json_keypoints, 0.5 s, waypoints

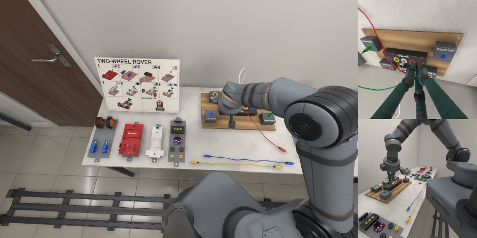R 433 335 125, 44 9 -89, -90 4 -44, 9. Base. Camera -17 215 780, 31 34 -89, 74 -68 0
{"arm": {"points": [380.6, 324.4, 232.8, 446.2, 334.6, 131.8, 420.3, 335.7, 119.2]}, "base": [0.0, 0.0, 0.000]}

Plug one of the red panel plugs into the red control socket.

{"arm": {"points": [412.5, 332.3, 214.4, 496.3, 342.0, 128.5, 481.0, 340.0, 115.7]}, "base": [-0.1, 0.1, 0.000]}
